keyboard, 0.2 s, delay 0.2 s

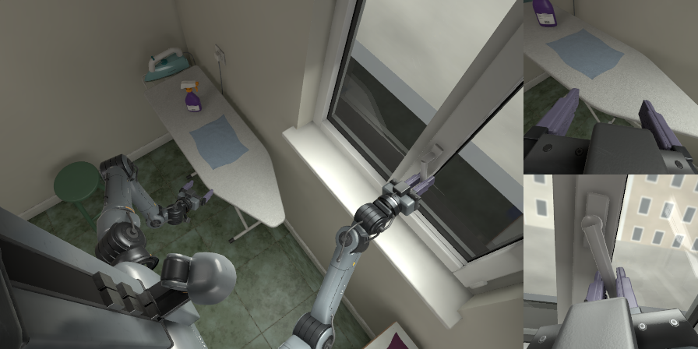R 455 921 437, 83 -4 56, 52 -35 -78, 19. L -299 1469 657, 37 50 78, 90 0 -43, 94. Base. Camera 2518, -1 90 44, 100 2 0

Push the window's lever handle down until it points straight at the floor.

R> a6 f1 w9 i6 j5 x19
